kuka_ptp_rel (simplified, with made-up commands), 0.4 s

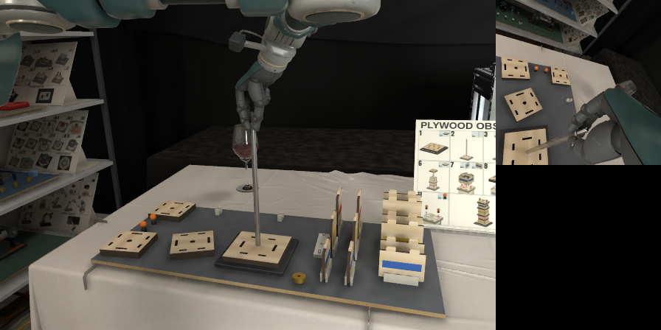R joints 80 82 -87 108 107 -52 -36, 470 -290 331, -1 -1 -100, 59 81 -1, 2, tips 15 37 124, 23 53 125, 6 55 125, -10 41 57, -22 41 51. Torso joints 799. Base. Camera -344 -565 498, 90 32 -29, 32 -95 -5

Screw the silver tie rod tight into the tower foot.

PTP_REL {A1 -1.16, A2 2.77, A3 0.04, A4 11.64, A5 -33.33, A6 2.01, A7 53.95}
GRIP(0.0)
